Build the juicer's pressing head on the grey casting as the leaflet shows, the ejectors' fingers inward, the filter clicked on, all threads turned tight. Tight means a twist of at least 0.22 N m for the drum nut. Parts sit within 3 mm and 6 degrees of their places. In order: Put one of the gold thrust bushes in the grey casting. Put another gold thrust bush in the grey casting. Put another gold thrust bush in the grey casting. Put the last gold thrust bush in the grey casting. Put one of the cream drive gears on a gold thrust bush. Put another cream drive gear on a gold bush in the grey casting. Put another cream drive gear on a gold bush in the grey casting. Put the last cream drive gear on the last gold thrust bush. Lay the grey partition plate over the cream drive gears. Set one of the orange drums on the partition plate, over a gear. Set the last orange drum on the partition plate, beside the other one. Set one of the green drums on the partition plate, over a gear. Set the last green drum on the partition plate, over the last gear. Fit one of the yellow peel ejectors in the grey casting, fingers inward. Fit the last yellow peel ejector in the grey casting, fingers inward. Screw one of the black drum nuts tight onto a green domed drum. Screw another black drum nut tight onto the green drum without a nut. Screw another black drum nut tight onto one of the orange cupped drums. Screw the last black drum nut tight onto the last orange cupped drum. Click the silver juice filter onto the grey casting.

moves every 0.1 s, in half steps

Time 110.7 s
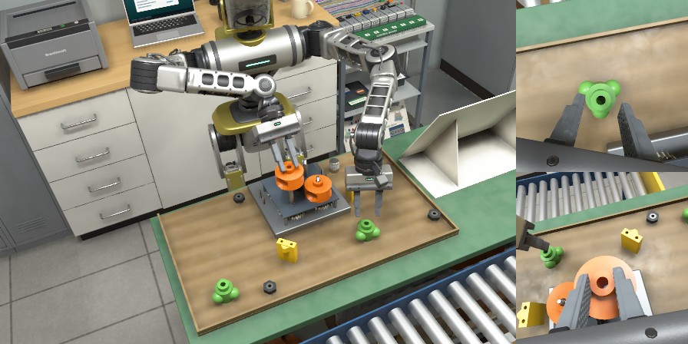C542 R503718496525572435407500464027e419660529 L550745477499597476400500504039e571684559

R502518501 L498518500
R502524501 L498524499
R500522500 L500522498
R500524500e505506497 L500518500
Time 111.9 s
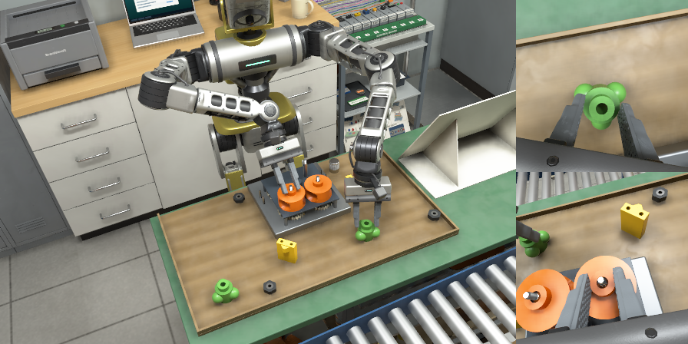C542 R503738496525572435407500464027e423669525 L550755477499597476400500504039e571689559

R500504500
hold
R500502500500500500513 L500500500498500500477
hold
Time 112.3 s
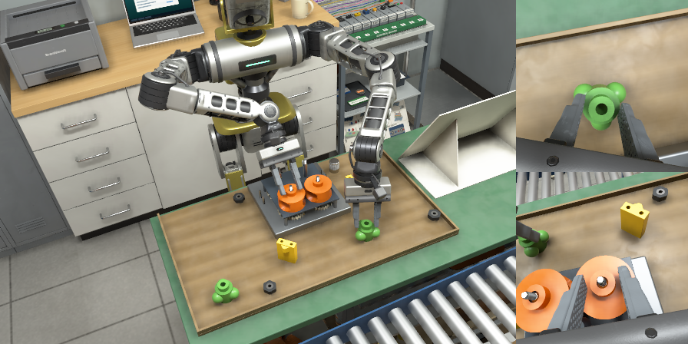C542 R503738496525572435407500464040e423670525 L550755477499597475400500504039e571689559

hold
hold
hold
hold
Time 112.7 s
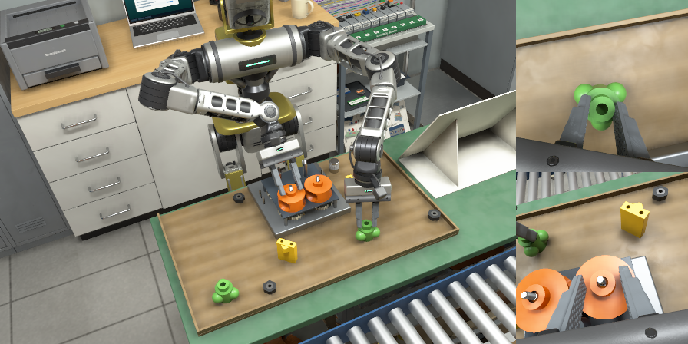C542 R503738496525572435407500464040e423670525 L550755477499597475400500504027e571689559

hold
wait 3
R500474500 L498474500
R498452499 L497446505
R489450490 L488422517500498500500
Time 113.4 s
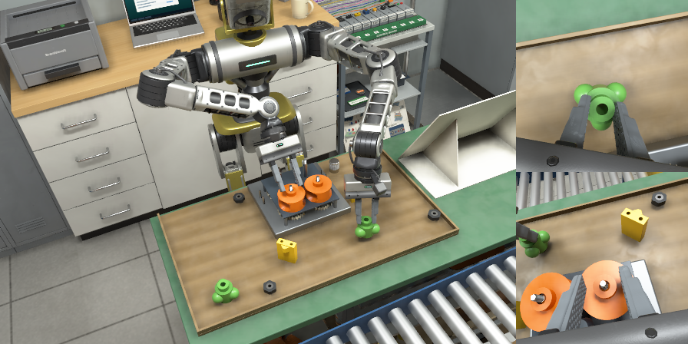C542 R503733496525572435407500464040e422667526 L549749478499597475400500504027e572686560

R479462474502498500500 L475414533502496500500
R464478447504496501500e455492509 L462418547502496500500
R446490427505496503500 L455426557500494500500
R438502419505496503500 L450436564500494500500e513446528
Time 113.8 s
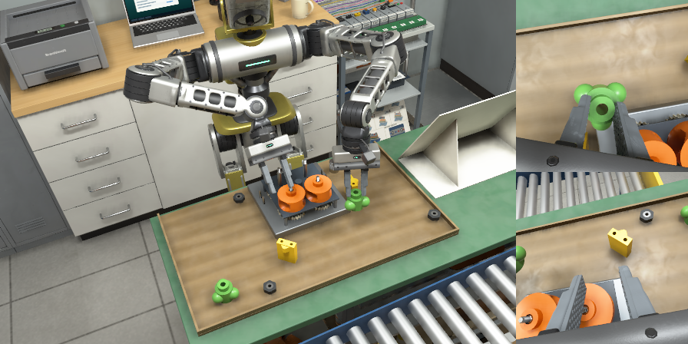C542 R495727486526574438408500462040e412666528 L542732487500597475400500501027e575675565

R438512417504494501500 L447444567502494500500e509450527
R437516415504494501500 L444452572502494500500e504456524
R438518417505494503500 L442456574500492502500e502460522
R440522418505494503500 L441464577502492501500
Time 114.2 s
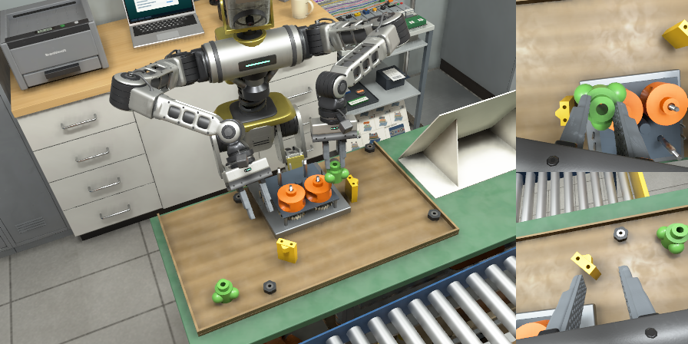C542 R481731467527577442409500458040e403671528 L530721503501597475400500496027e577665570

R440524416503496503500 L439470577502492500500
R438526417503496503500 L437480578502494500500
R440528418504494501500 L440490573500494502500
R443530420504494501500 L456506554
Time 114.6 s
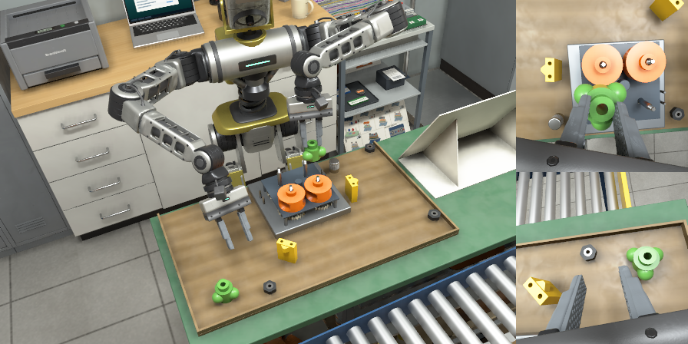C542 R468736449528579446411501455040e401679527 L517716519503597475400500491027e575658573

R444534424503494503500 L473518534502496500500
R456532439503496503500 L489516513502498500500
R469528458 L497506503
R484516479500498500500
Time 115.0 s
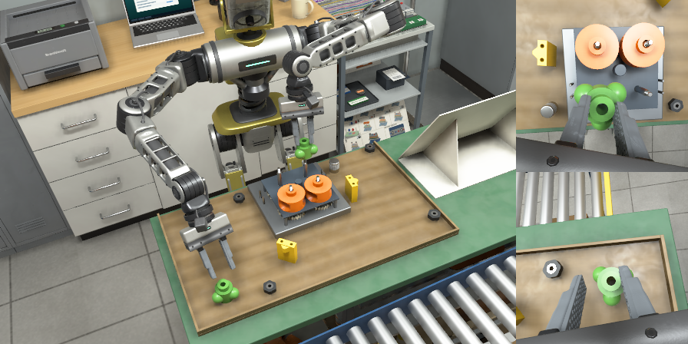C542 R458743436528581449412501452040e404687524 L514719523503597476401501489027e574658573

hold
hold
hold
R501510498 L500510500
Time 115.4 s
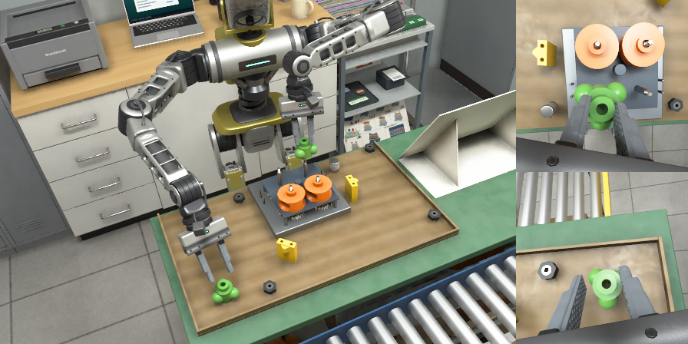C542 R458744435529581449413501452040e405688524 L514719523503597476401500489027e574658573

R501520498 L500522500
R501524498 L500526500
R500520500 L500524500
R500518500 L500526500
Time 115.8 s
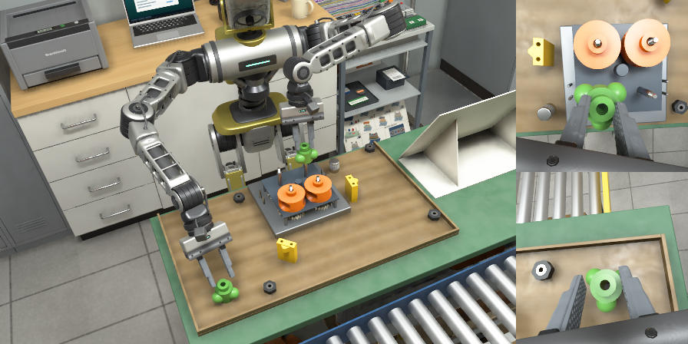C542 R458748435529581449413501452040e405690524 L514724523503597476401500489027e574660571

R500518500 L500532500e501506496
R500516500 L500540500
R500514500 L500546500
R500510500 L500544500
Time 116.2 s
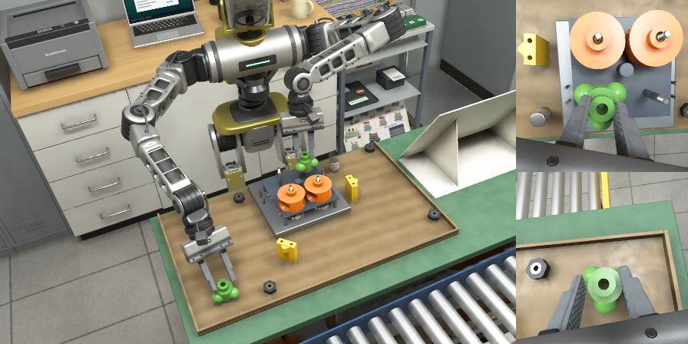C542 R458752435529581449413501452040e406692523 L514732523503597476401500489027e574663569

R500508500 L500538500
R500508500 L500526500
R500508500 L500518502
L500508500
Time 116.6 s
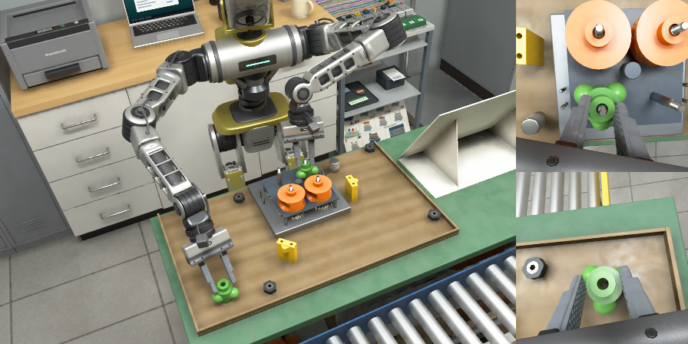C542 R458754435529581449412501452040e406693523 L514739523503597476401500489027e574665568

L500504500
hold
hold
hold
R500502500500500500477 L500502500500500500512
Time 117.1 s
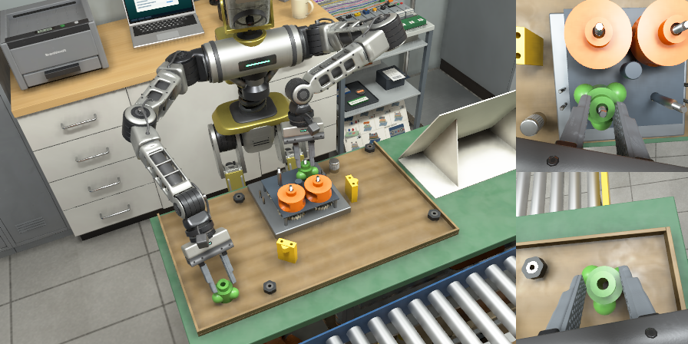C542 R458754435529581449413501452040e406693523 L514739523503597476401500489027e574666568

hold
L500500500
hold
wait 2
R500482502 L500476500
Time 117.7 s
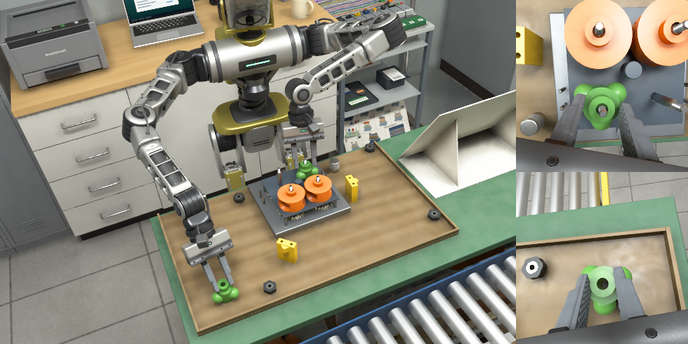C542 R458754435529581449413501452027e406693523 L514739523503597476401500489039e574666568

R504462509 L502454500500498500500
R514444530498498500500e480454509 L508452498502488501500
R525440558 L517464496504472501500
R537440579500496500500 L533480492507450502500
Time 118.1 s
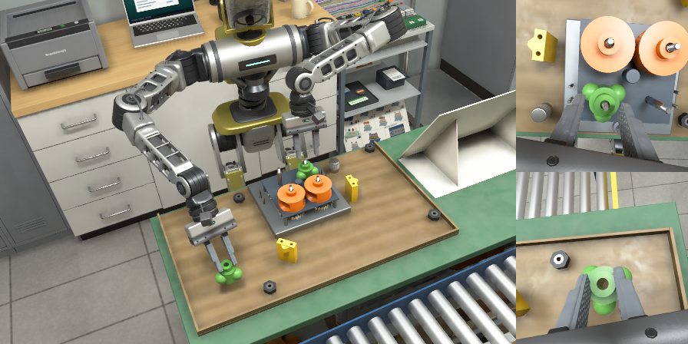C542 R462742444529581448413500451027e402684525 L516730522506597478403500474039e574662570

R544444594 L543494489509432504520e497490505
R548450601502496500500 L550506487510422506500
R549454603502494501500 L554514486510418506500
R549456605 L554522486508414508500
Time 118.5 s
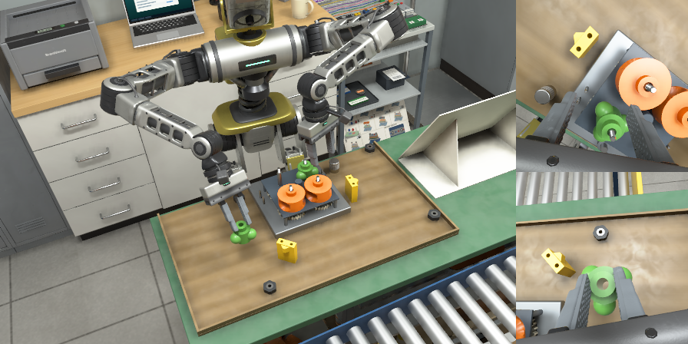C542 R472731465531581450415500448027e396674530 L527732520510599491434500425059e575662571

R551458605500496500500 L554526486506412509500
R552460607500494500500e503462514 L556530486505412511500
R552464607502494500500e513460511 L554532484503416512500
R552466609502494500500e521460509 L550534485501422510500
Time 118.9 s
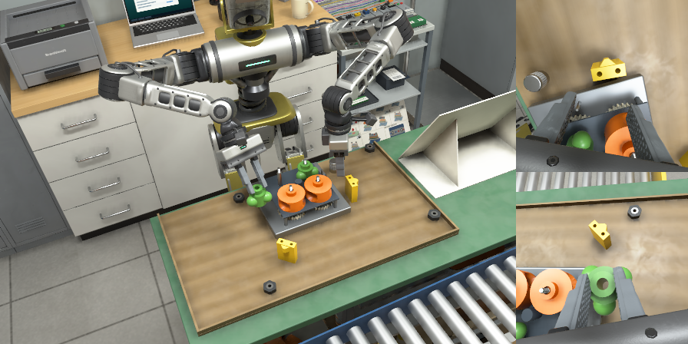C542 R483723488533581451417500445027e396666533 L539738516505600500493500400059e579666572

R552468609 L543536489500432508500
R551472605500496500500 L531532492500450506500
R548478599500494500500 L519524495499470504500
R536488578 L510514498499486502500
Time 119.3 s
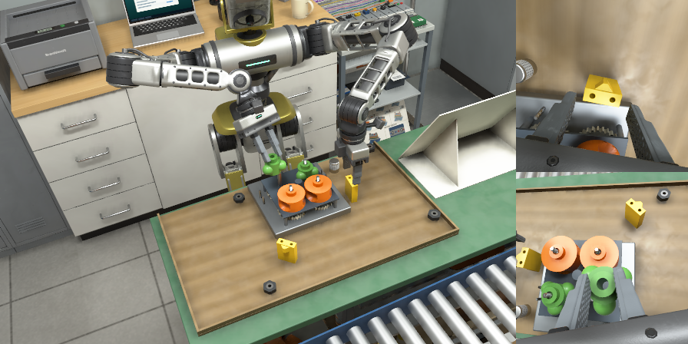C542 R493718510534581452419500442027e403658534 L545745515500600500526500403059e583669573

R523498550
R512502524
Re505492503
R500498500500498500500
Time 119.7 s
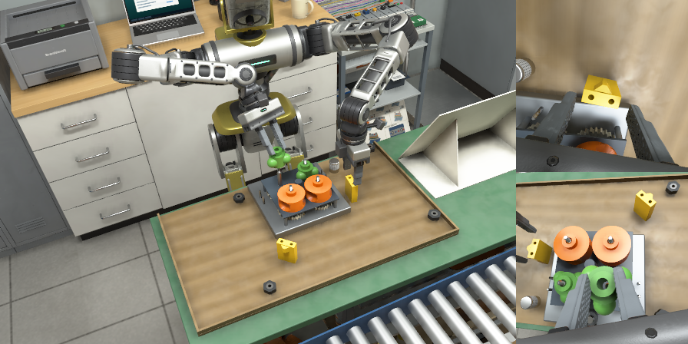C542 R496718515535581452419500441027e407656535 L545745515500600500527500404059e583670573

R500498500
hold
R500502500 L500502500
R502510500 L498510500
R502520500 L498520500
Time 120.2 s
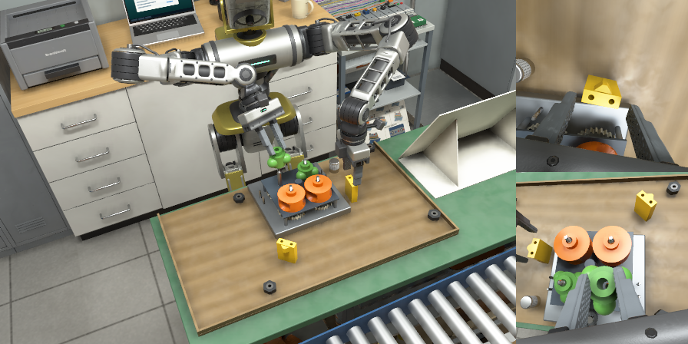C542 R496719515535581452419500441027e407656534 L545745515500600500527500404059e583670573

R501524498 L500524500
R500524500 L500522500
R500526500 L500520500
R500532500 L500516500
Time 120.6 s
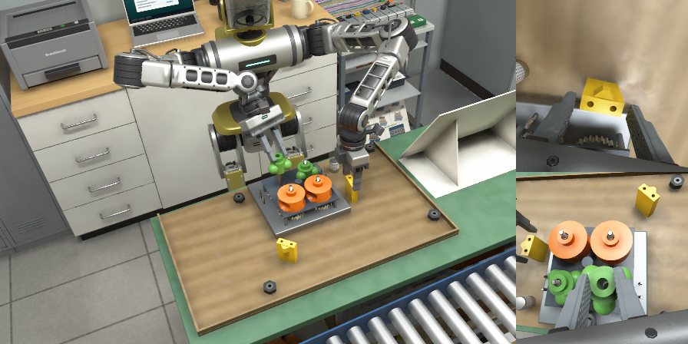C542 R496724515535581452419500441027e408658533 L545750515500600500526500404059e583672572

R500540500 L500516500
R500546502e514514488 L500514500
R500544500 L500512500
R500538500 L500510500
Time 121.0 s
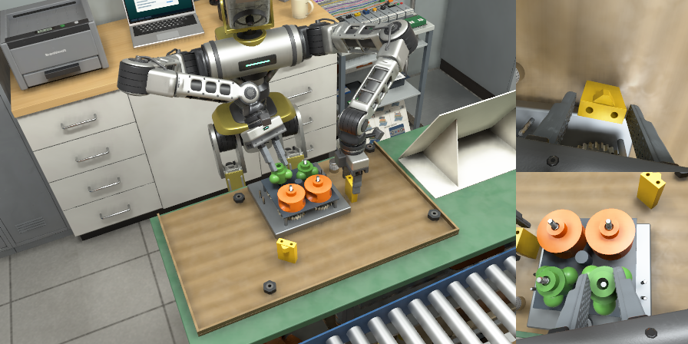C542 R496733515535581452419500441027e411662530 L545753515500600500526500404059e583673571

R500528500 L500508500
R500516500 L500506502
R500508500
R500506500 L500502500
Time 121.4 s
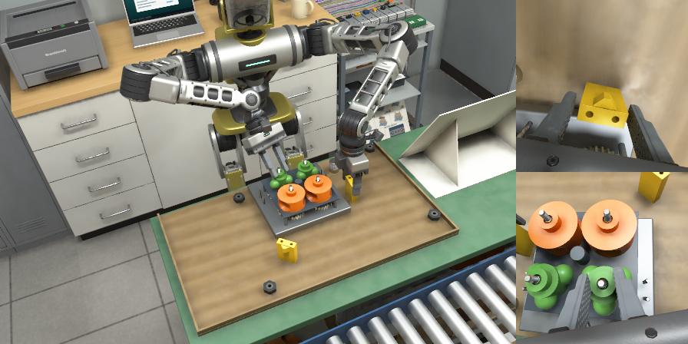C542 R496738515535581452419500441027e412665528 L545755515500600500526500404059e583674571

hold
hold
hold
R500500500500500500512 L500500500500500500477
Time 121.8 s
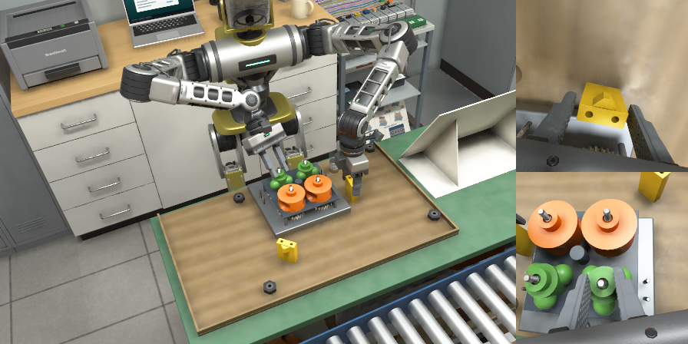C542 R496738515535581452419500441027e412665528 L545755515500600500526500404058e583674571

hold
hold
hold
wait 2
R500476500 L500474500500502500500e497482505
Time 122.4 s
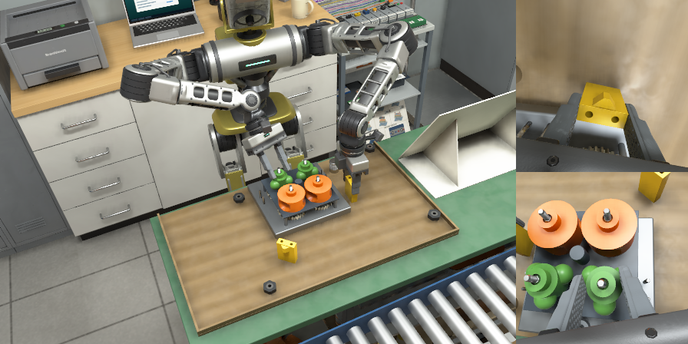C542 R496738515535581453419500441039e412665528 L545754515500600500526500404047e583674571

R500452498500502502500 L499446502500510500500
R498446484502510501500 L493430506500532500500
R499458463504522501500 L488434509500554500500
R502476434505538503500e529486501 L484446510502574500500
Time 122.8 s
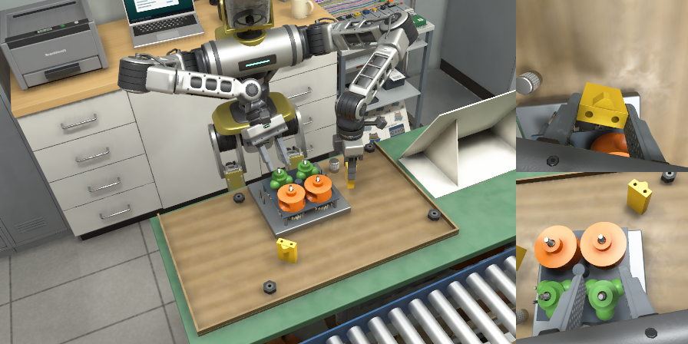C542 R496728509528582451413500451039e411660531 L543740516500600500497500400047e583669574

R502494409507552504520e552494493 L483458513502586500500
R502512392509560504500e564510486 L483470515500592500500
R501526388509562502500e571526480 L483478515500592500500
R500534386509564502500e577540478 L481482513500592500500
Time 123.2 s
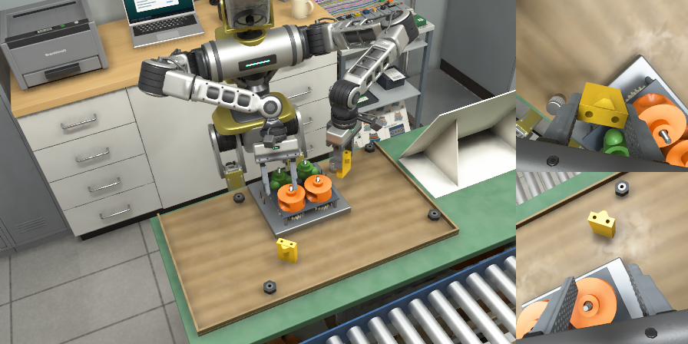C542 R496731486503586449400500494059e424662528 L539734520500600500434500425047e584668575

R499540389510564499500e584552481 L481486513500592500500
R500542401508558498500 L483492515500588500500
R501542413506550499500 L483494515502582500500
R502538434504538499500 L483496513502584500500
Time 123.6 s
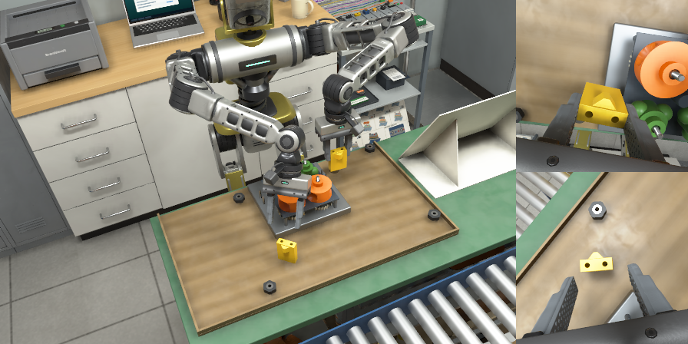C542 R496740466485590458406500534059e442674525 L535732523500600500402501480047e584669575

R501536454502526500500 L481498513500588500500e499504496
R500524475500514500500 L481500515500592500500e501506498
L481500515500592502500e501508498
R500502498 L481504515500592502500
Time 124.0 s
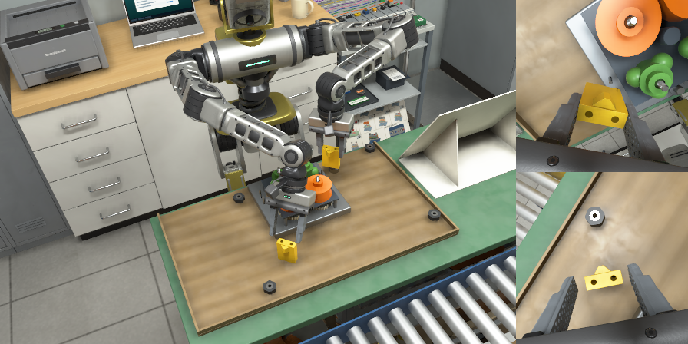C542 R496744461481590461410499543059e450682525 L531732526500600500412500547047e584671574

L481506515500592500500
L483508513500586500500
L485512512500576500500
L488516509500556500500
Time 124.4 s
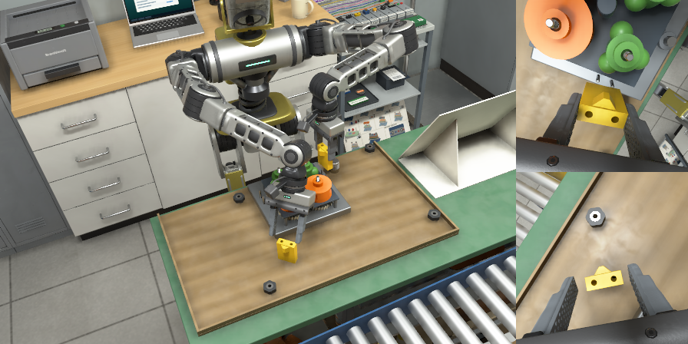C542 R496744461481590460409500542059e450682525 L528734529500600500454500589047e585674573

L493518506500532500500
L496512501500514500500
L500506500
L500502500500502500500
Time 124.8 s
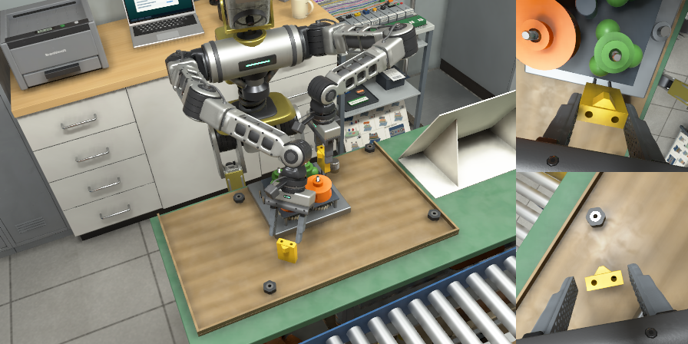C542 R496744461481590460409500542059e450682525 L527737529500600500464500593047e584675572

hold
hold
R500510500 L500506500
R500522498 L500518502
R500530498502502500500 L502524501
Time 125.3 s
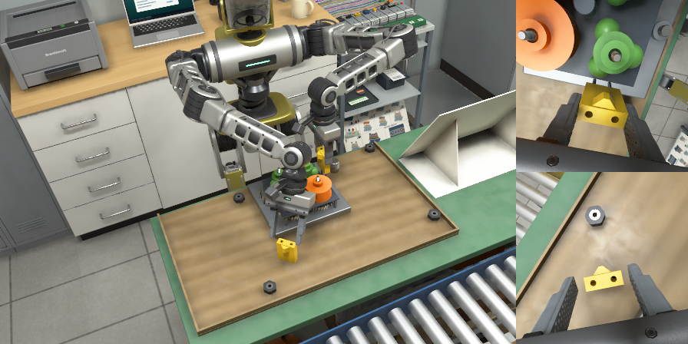C542 R496746461481590460409500542059e450683525 L527739529500600500464500593047e585676572

R500528500 L502526500e500504498
R500524500 L500530500
R500520500 L498534500
R500518500 L500532500
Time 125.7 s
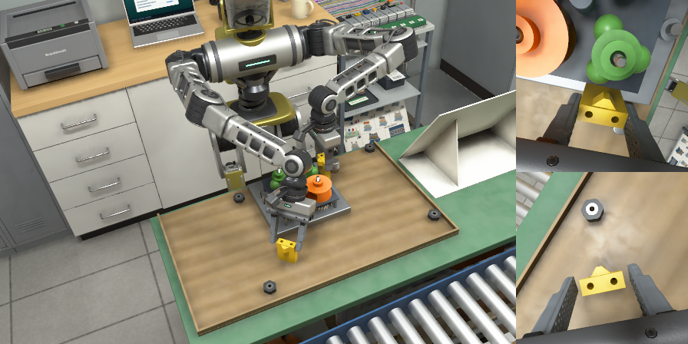C542 R496751461481590461410500543059e451686525 L527745529500600500464500593047e585679571

R500514500 L500522500
R500508500 L500512500
R500504500 L500506500
R500502500
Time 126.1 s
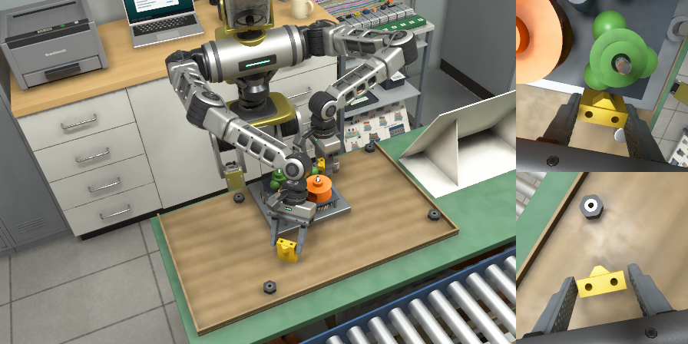C542 R496753461481590461410499543059e451687525 L527749529500600500464500593047e585680571

hold
R500500500500500500477 L500500500500500500511
hold
hold
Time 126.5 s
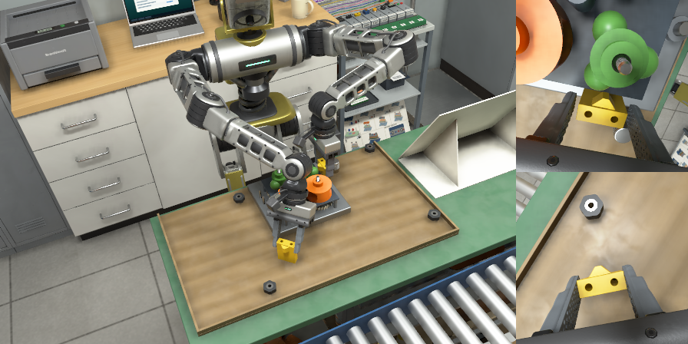C542 R496754461481590461410499543048e451687525 L527749529500600500464500593058e585680571

hold
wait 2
R500474500500498500500 L500474500
R499446504500494500500 L500450500
R496422516500482498500 L505444503
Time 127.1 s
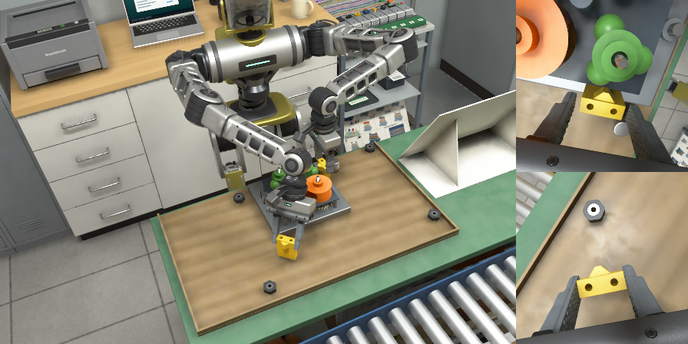C542 R496748461482590461409500541048e449684525 L527743529500600500464500593058e585678571

R492416527500464500500 L514456513
R490424535500450500500 L533474533500502500500
R488442542500440500500 L556492552500504500482
R489458546500436500500 L577510567500506500500
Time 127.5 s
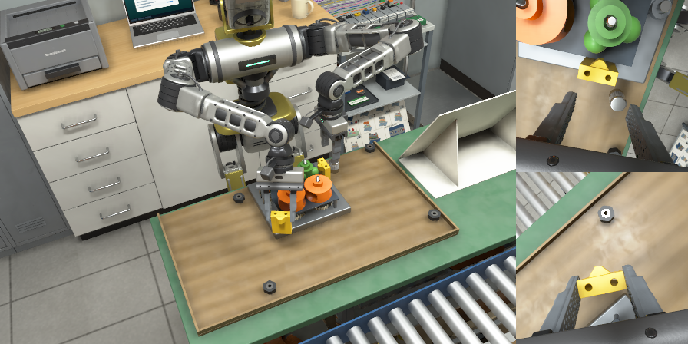C542 R494732468497590456400500508048e433671525 L534737535500600500465500594057e591676580

R487470547502436500500 L588524577e566520599
R487478547502436500500 L589534581502504500500e560528608
R487484547500436500500 L586540579502506500500e551540613
R489488548500436500500 L583548576e543544619
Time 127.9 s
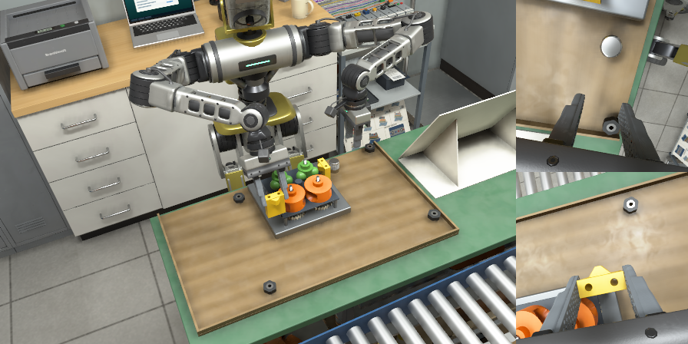C542 R491727479517590460408500461048e415668526 L553744552500600500469500595040e605683603

R489490548500438500500 L578550571502504500500
R487494547500438502500 L559544553
R487498547502436501500e451514510 L537534534
R487502547502436500500 L517520516500502498500
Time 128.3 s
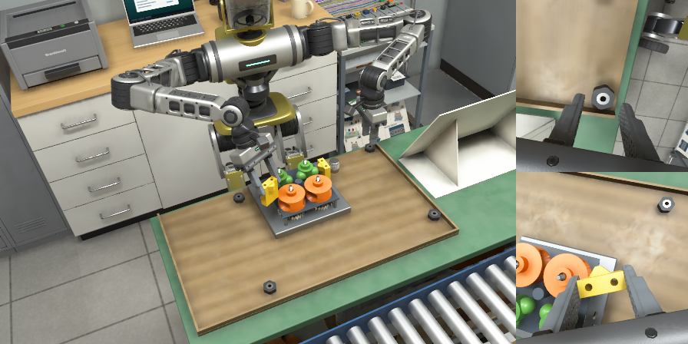C542 R489725489533590472436500423048e403671529 L566753564500600500471500596040e609691622

R487502547500436500500 L505506505
R485506547500436500500
R487508547500436500500
R487512547500436500500
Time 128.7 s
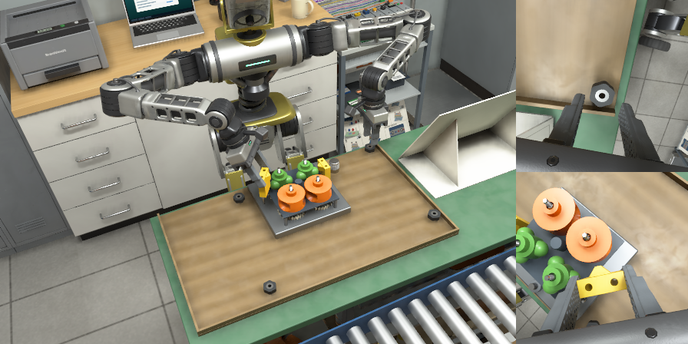C542 R486726499543590491479500402048e395676530 L567754565500600500472500596040e609691623

R487516547500436500500
R487522547500438500500
R488528542500442500500
R491530529500458500500
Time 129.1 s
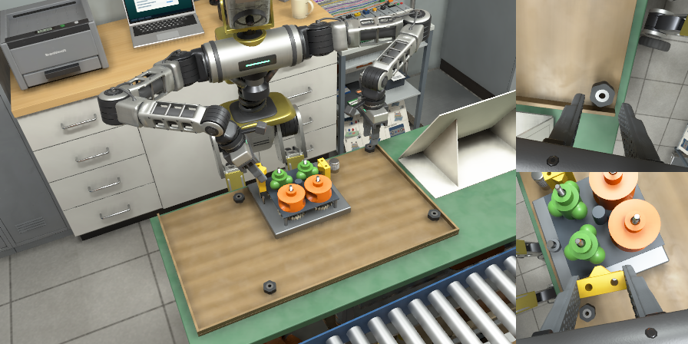C542 R483731509543590511525499403048e393683530 L567754565500600500472500596040e609691623

R494530518502476501500e501508498
R498520509502490501500
R500506502500496500500
hold
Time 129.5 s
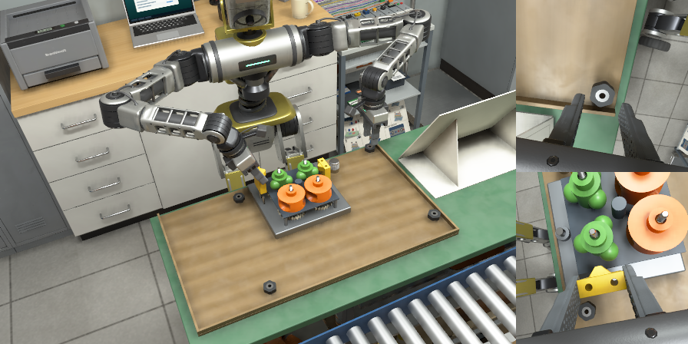C542 R483735512541590516536501407048e393684529 L567754565500600500472500596040e609691623

hold
R500512500 L500514500
R500522500500502500500 L500528500
R500526500 L500532500
